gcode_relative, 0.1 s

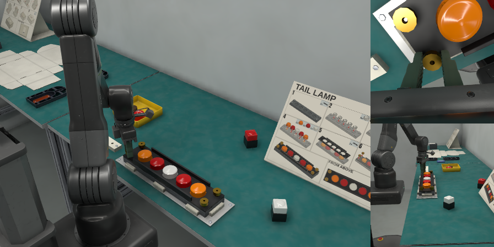R 313 175 55, 0 0 -100, -43 -90 0, 24. Base. Camera -335 -735 902, 60 58 -55, 69 -73 -2

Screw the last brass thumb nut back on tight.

G91 G1 X-0.1 Y0.0 Z-0.5 A0.0 B0.0 C-12.2 S0.0
